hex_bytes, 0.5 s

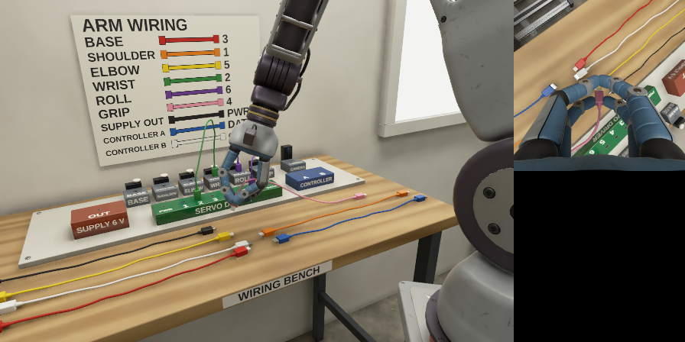R -50 273 626, -35 92 -19, -93 -32 17, 0, tips 18 -5 145, 18 5 146, -18 12 145, -18 -13 145. Camera 376, -1 34 94, 100 4 0

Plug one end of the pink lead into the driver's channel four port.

7378427C796D57A49DFFF800800800800800800800800800800800800
